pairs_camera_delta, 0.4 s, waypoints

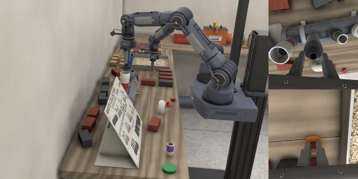R 138 -163 2525, -5 92 38, 7 -38 92, 10. L -41 -164 1844, -5 92 38, 33 -35 88, 34. Base. Camera 859, 5 -92 -38

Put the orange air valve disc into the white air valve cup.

R: position x=+2 y=-80 z=-76 rotation rx=+0.1 ry=+0.5 rz=+0.0 grip=-10 | L: position x=+60 y=+4 z=-33 rotation rx=+0.0 ry=+0.3 rz=+0.3 grip=-3 | base forward=+0 left=+0 turn_left=+0.0
